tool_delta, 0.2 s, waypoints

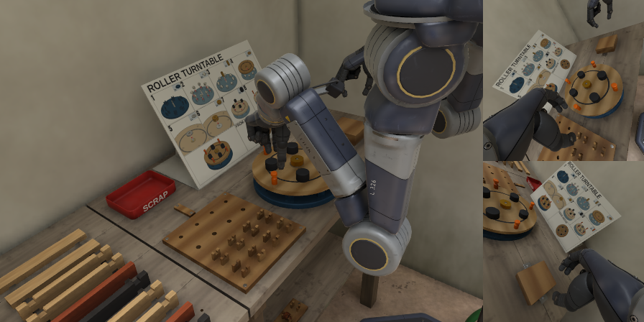R 288 479 1097, 0 100 0, -99 0 17, 42, tips 15 18 124, 24 75 125, 6 75 125, -10 40 66, -22 39 60. L 32 440 716, -1 100 1, 20 1 -98, 50, tips 15 -15 125, 24 -79 126, 7 -80 126, -10 -40 66, -21 -38 59. Base. Camera 1413, -5 53 85, 100 9 0

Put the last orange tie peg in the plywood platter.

R500500500500500500501t499500500i500499500m500500500r500500500l500500500 L499505495499501502501t500500500i500500500m500500500r500500500l501500499 B500500500
